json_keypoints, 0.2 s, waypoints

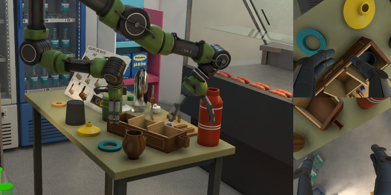R 629 -58 161, 0 0 -100, 100 0 0, 126, tips 0 -75 146, 12 74 147, -12 74 147. L 370 148 91, 2 10 -99, 18 98 10, 33, tips 0 26 145, 12 -25 146, -12 -25 147. Base. Camera 250 -1534 666, 14 95 -28, 99 -13 5
{"right": {"points": [629.4, -57.6, 281.3, 556.0, -57.7, 161.5, 702.1, -57.7, 161.1], "thumb": [0.0, -74.8, 145.6], "index": [11.5, 73.6, 146.7], "middle": [-11.5, 73.6, 146.7]}, "left": {"points": [367.8, 135.9, 210.6, 374.6, 174.1, 94.0, 365.2, 121.8, 88.5], "thumb": [0.0, 25.8, 145.1], "index": [11.5, -24.8, 146.4], "middle": [-11.5, -24.8, 146.7]}, "base": [0.0, 0.0, 0.000]}

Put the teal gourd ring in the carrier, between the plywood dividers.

{"right": {"points": [629.4, -57.6, 281.4, 556.0, -57.7, 161.6, 702.1, -57.7, 161.1]}, "left": {"points": [356.0, 99.4, 186.6, 363.1, 129.1, 67.5, 350.4, 77.0, 65.8], "thumb": [0.0, 25.8, 145.0], "index": [11.5, -24.9, 146.4], "middle": [-11.5, -25.4, 146.6]}, "base": [0.1, 0.0, 0.000]}
